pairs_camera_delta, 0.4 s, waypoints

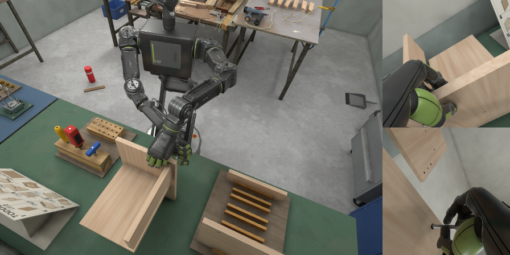R -61 133 816, -28 29 -92, 93 33 -18, 0, tips 18 36 106, 19 54 108, 7 44 67, -10 42 60, -21 40 54. L -137 116 791, -24 60 76, 39 -66 65, 11, tips 16 -32 123, 20 -58 125, 7 -58 124, -13 -59 121, -26 -59 109. Base. Camera 1778, 6 -64 -77

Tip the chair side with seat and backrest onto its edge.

R: position x=-2 y=+3 z=-3 rotation rx=+0.0 ry=+0.0 rz=+0.1 thumb thumb_x=+0 thumb_y=+2 thumb_z=-1 index index_x=+0 index_y=-2 index_z=-1 middle middle_x=+0 middle_y=+0 middle_z=+0 ring ring_x=+0 ring_y=+0 ring_z=+0 little little_x=+0 little_y=+0 little_z=+0 | L: position x=+2 y=+3 z=+4 rotation rx=+0.4 ry=+0.4 rz=-0.3 grip=-11 thumb thumb_x=+3 thumb_y=-44 thumb_z=-24 index index_x=-1 index_y=+27 index_z=-15 middle middle_x=-2 middle_y=+16 middle_z=-8 ring ring_x=+1 ring_y=+7 ring_z=-3 little little_x=+1 little_y=+4 little_z=-1 | base forward=+0 left=+0 turn_left=+0.0
